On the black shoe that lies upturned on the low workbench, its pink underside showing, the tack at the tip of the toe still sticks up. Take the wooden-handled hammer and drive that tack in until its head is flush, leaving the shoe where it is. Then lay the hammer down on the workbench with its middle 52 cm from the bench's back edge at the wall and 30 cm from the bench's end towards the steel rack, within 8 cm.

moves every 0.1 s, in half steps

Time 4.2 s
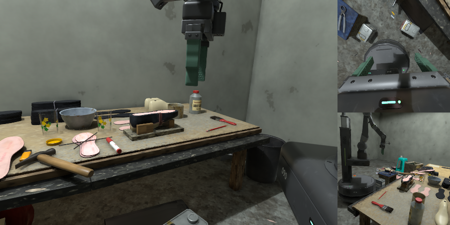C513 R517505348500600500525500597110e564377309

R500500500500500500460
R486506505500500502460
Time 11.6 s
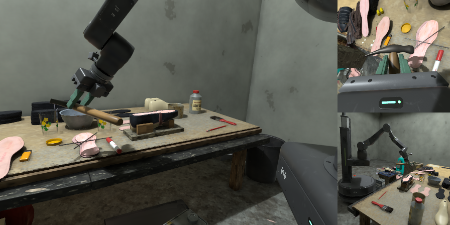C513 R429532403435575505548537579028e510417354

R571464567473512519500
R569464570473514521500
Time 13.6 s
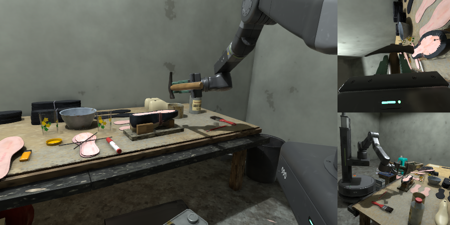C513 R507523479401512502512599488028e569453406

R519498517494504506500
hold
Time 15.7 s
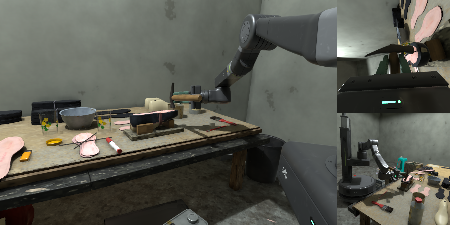C513 R507536484400507504506599486028e570471410

hold
R498536496
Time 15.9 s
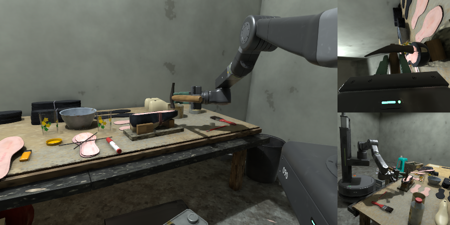C513 R507536484400506504505599487029e570472410

hold
hold
R498542496
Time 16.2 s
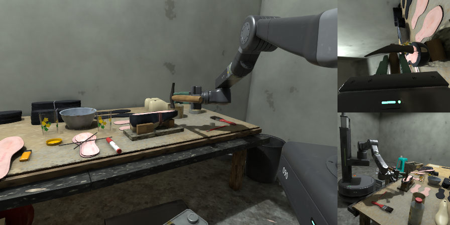C513 R507536484400506504505599487029e570472410

R498546496
R498548496
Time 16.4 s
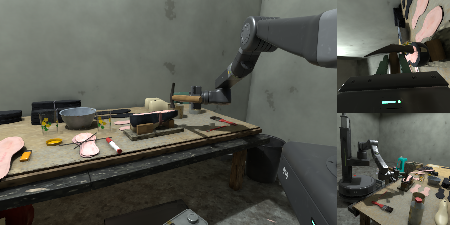C513 R508536484400505504504599487029e570472410

hold
hold
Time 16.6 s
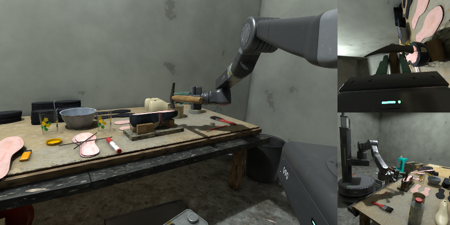C513 R508536484400505504504599487029e570473410

R498548496
hold
R496548496
R496548496
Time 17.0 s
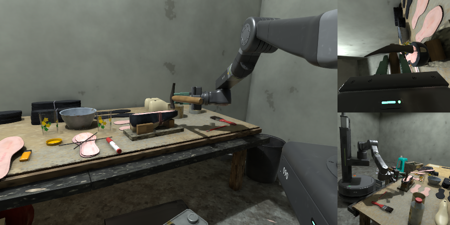C513 R508536484400505504504599487029e571473410

hold
R496548496
hold
R496548496
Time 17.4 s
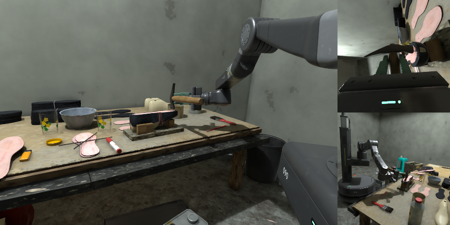C513 R508537484400505504504599487029e570473410

hold
R498548494
hold
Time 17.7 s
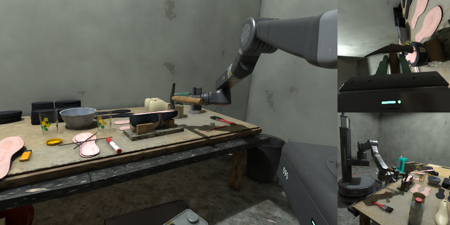C513 R508537484400505504504599487029e571473410

R496550496
hold
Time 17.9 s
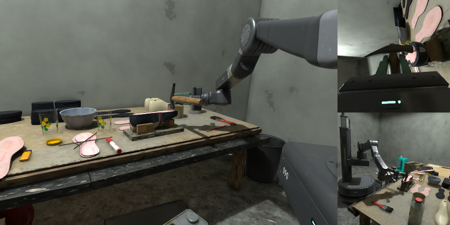C513 R508537484400505504504599487029e571473410

hold
hold
R498508492
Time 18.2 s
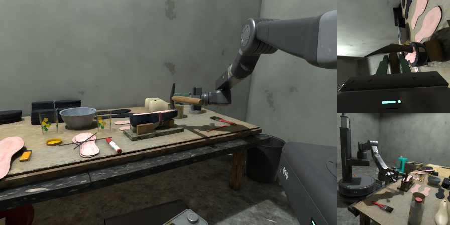C513 R508537484400505504504599487029e571474410

R499474486
R489464464
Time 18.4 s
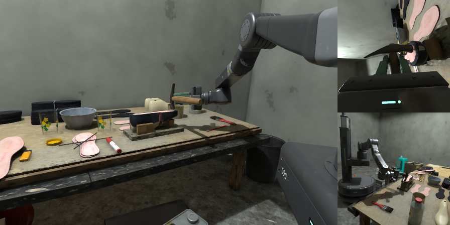C513 R508536483401509505508598485029e570467409

R480468445
R473494431
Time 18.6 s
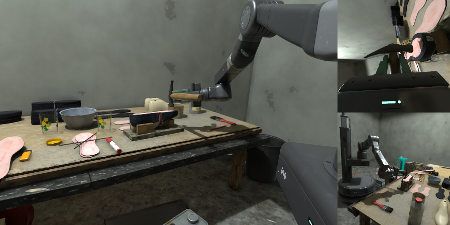C513 R505533477401510505509598485029e569459407

R476510433
R486524456
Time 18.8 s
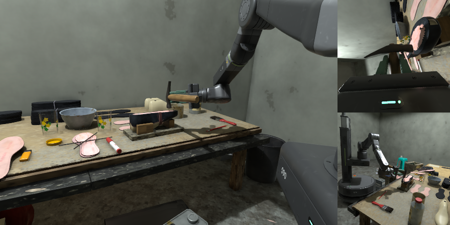C513 R502534470401510505509598485029e567455406

R497532482
R502526494
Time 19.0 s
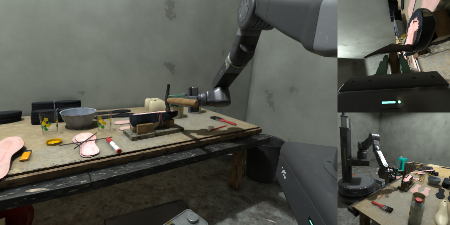C513 R502537468401510505509599485029e566457407

R504516498
R504498504
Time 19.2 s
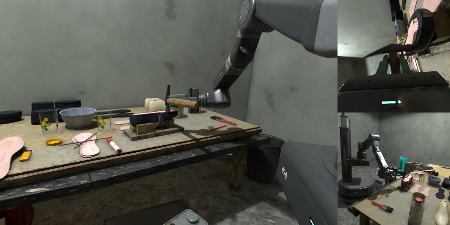C513 R502537468400508505507599487029e567458407

R506478512
R513466532
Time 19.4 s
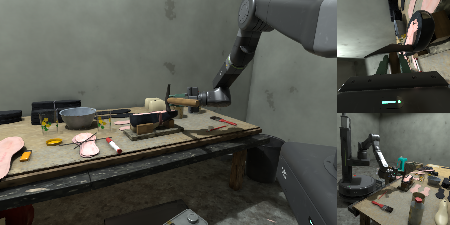C513 R503536469401510505509598485029e567456406

R522466549
R526480555
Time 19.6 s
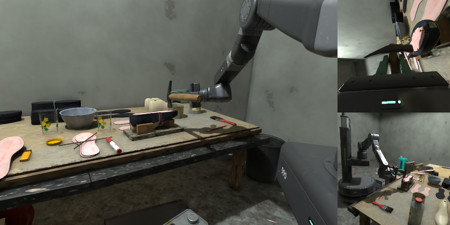C513 R505532474401510505510598485029e568457407

R526488547
R515492527
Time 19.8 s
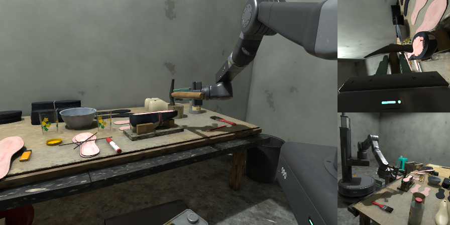C513 R508531480401510504509598485029e570460408

hold
hold
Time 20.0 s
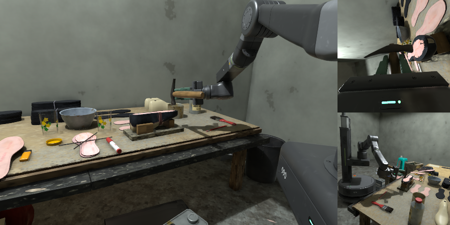C513 R508531481401510505509598485029e571461408

hold
R489502478496500496500
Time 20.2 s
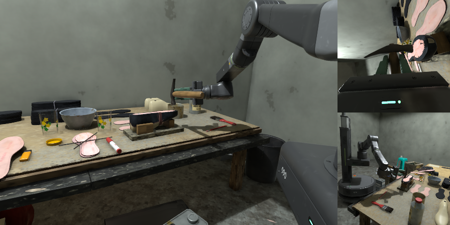C513 R508531481401510505509598485029e570461408

R478508455494500492500
R472512439496500494500
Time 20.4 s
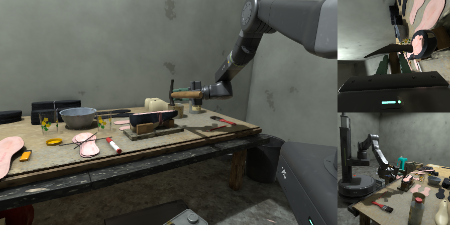C513 R506532477401513505512598482029e569457407

R474516437
R482524457
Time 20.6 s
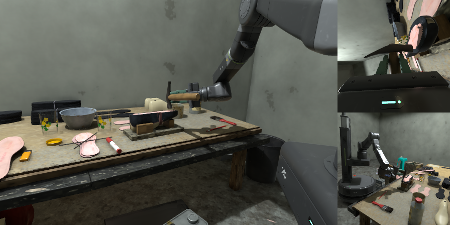C513 R503534470401514505513597482029e567453406

R495528482
R502526494
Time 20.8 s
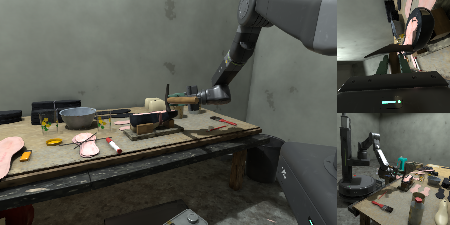C513 R502537468401514504513598482029e566455406

R504522494
R506526492
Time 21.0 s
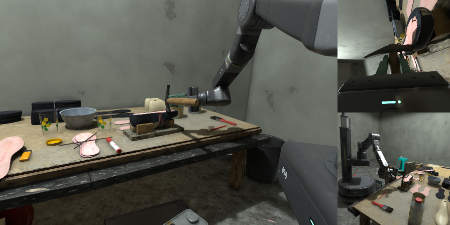C513 R502537467401512505511598484029e566456406

R506528490
R504518494
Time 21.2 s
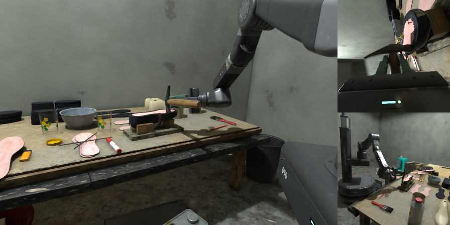C513 R503538467401511504510598483029e567457407

R502510498
R502490506
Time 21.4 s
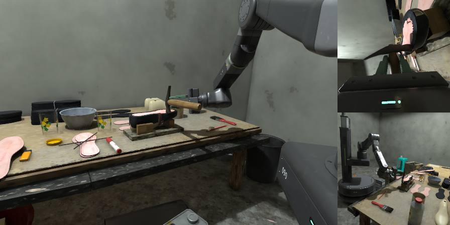C513 R503538466401512504511598483029e567456406

R505470516
R511458536
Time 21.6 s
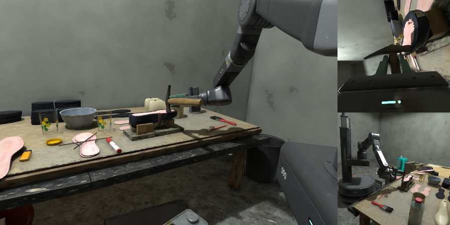C513 R503536468401514504513597481029e567454406

R518464553500500500500
R524480557
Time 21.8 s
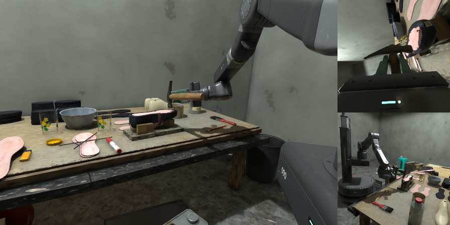C513 R505532474401515504514597481029e568455406

R524486551
R515492529
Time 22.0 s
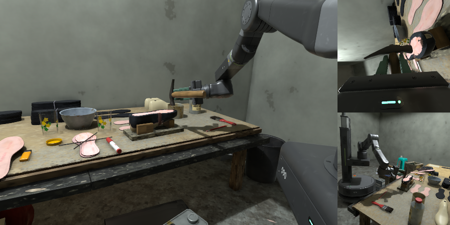C513 R508531480401515504514597481029e570459407

hold
R500496500
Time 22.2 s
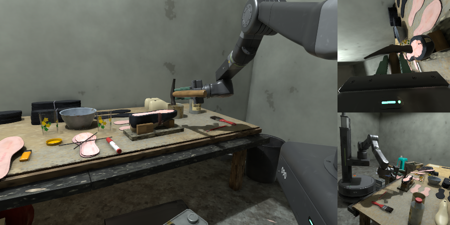C513 R509531481401515504514597481029e570459408

hold
R500500500
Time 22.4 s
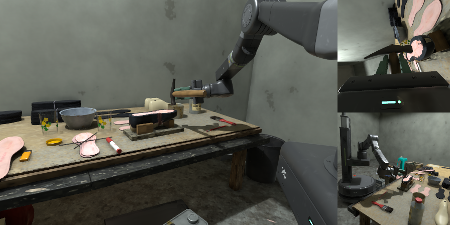C513 R508531481401514504513597481029e570459408

R494516504502508494500
R490532510504514490500
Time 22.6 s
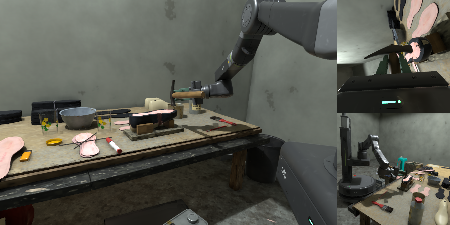C513 R508534482402517508516597481029e570459408

R492526508
R498514504502502498500
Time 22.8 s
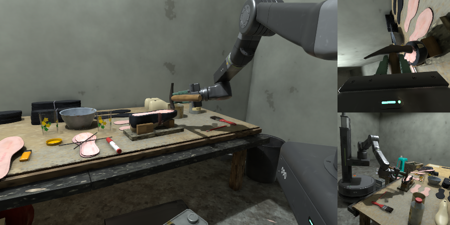C513 R507537483402519511517597482029e569460408

R498504502
R498502502
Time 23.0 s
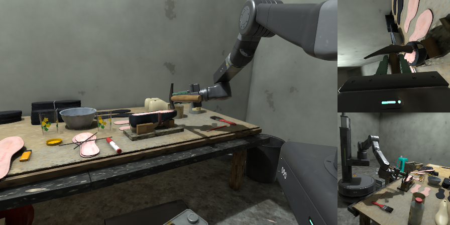C513 R507537484402519511517597482029e568461408

R496504502
R496504504
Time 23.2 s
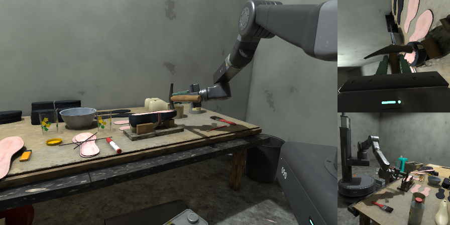C513 R506537484402519511517597482029e568462408

R496508504
R496510504
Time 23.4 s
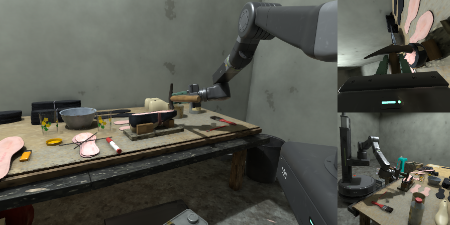C513 R506537485402518511516597483029e568463408

R498516500
R498524498
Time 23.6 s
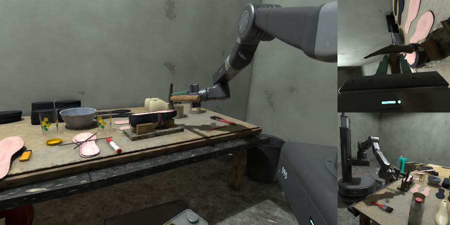C513 R506537485402518511516597483029e568464408

R500530496
R500536496498502496500
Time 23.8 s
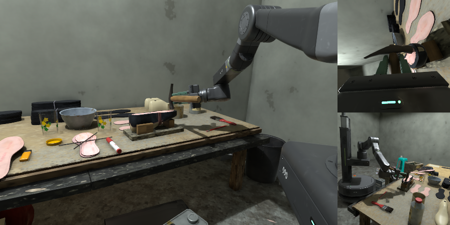C513 R506537485402516511514598484029e568465409

hold
hold
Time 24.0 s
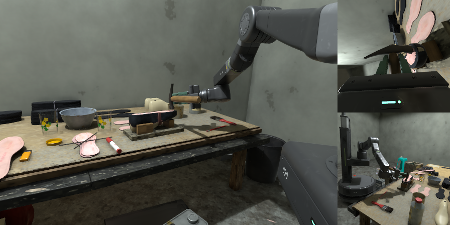C513 R506537485402515511513598484029e569466409

R498544494
R498552494
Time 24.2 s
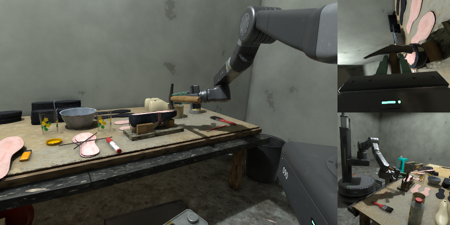C513 R506538485402514511512598484029e569466409

R498554494
hold
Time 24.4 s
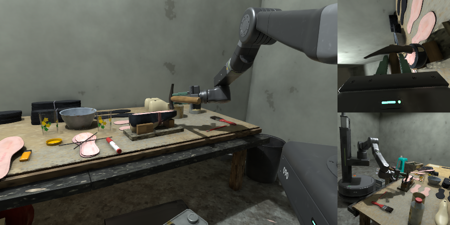C513 R506538485402513511511598485029e569467409

hold
hold
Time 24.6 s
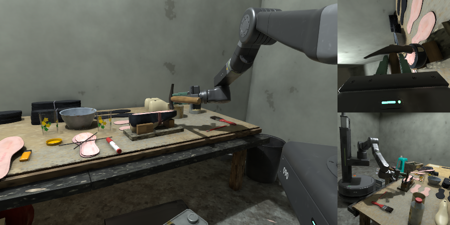C513 R506538485402513511511598485029e569467409

R496554494
R496554494
hold
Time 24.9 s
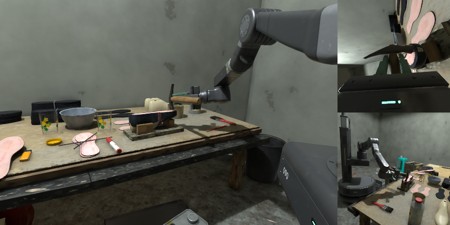C513 R506538485402513511512598485029e569467409

hold
hold
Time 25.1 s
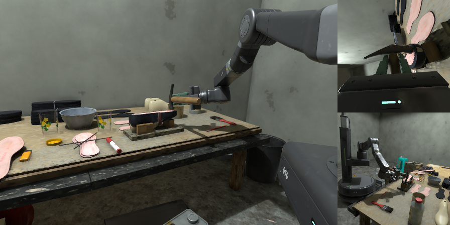C513 R506538485402514511512598484029e569467409

R498552494
hold
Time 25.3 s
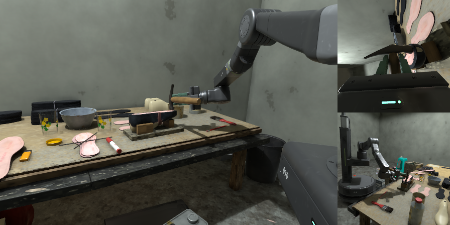C513 R506538485402513511512598484029e569468409

R496552492
hold
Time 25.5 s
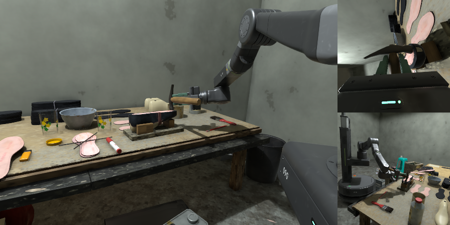C513 R506539485402513511512598485029e569468409

R496552494
R498552494
hold
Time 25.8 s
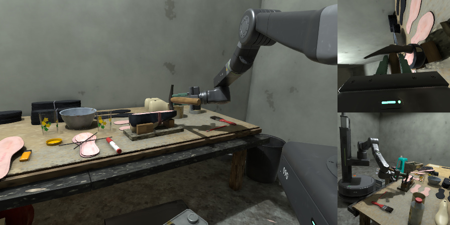C513 R506539485402514511512598484029e569468409

hold
R498552494
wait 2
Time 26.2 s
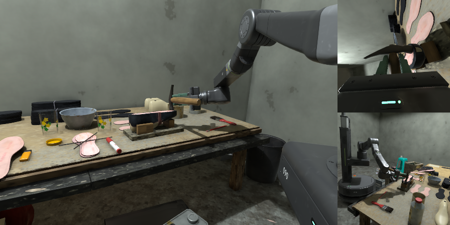C513 R506539485402513511512598484029e569468409

R498552492
hold
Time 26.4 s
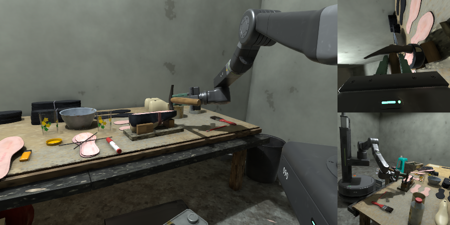C513 R506539485402513511512598485029e569468409

R498552494
hold
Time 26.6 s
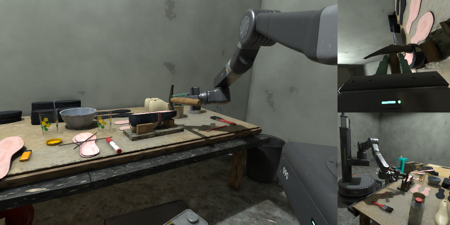C513 R506539485402513511512598484029e569468409

R498554494
hold
hold
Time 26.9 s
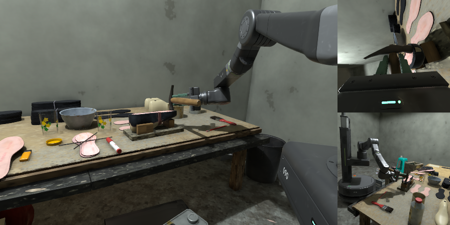C513 R506539485402513511511598485029e569468409

hold
hold
R496554494
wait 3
R498556492
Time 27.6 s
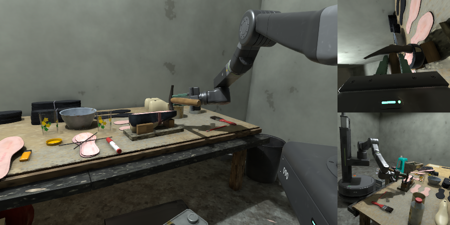C513 R506539485402513511511598485029e569468409

hold
hold
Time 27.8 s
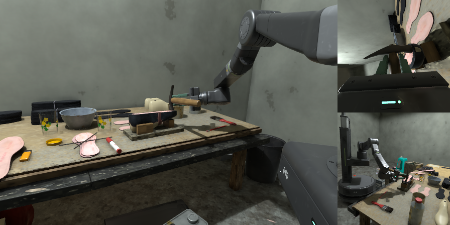C513 R506539485402513511511598485029e569469409

hold
R498512492
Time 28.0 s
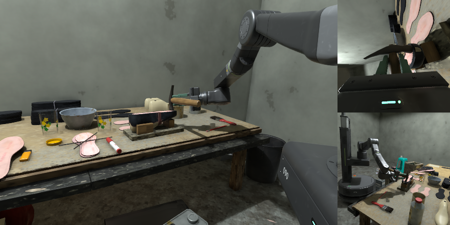C513 R507539485402513511512598484029e569469409

R498468490
R498424490
